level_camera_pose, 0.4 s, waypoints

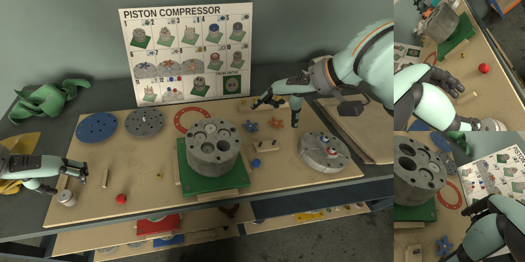R 181 307 298, 0 100 0, -81 0 58, 61, tips 13 -10 103, 13 89 104, 6 36 62. L -274 375 154, 1 100 0, -89 1 -45, 43, tips 13 -11 105, 18 -67 105, 3 -67 105. Base. Head -1 37. Camera 460, 0 78 63, 100 0 0
R545577324500600500419500558061t500500500i500500500m500500500 L432594288501600500411501455043t500500500i500500500m500500500 B500500500 E500500

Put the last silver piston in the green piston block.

Ri499500501 L425598286500600500409500459044
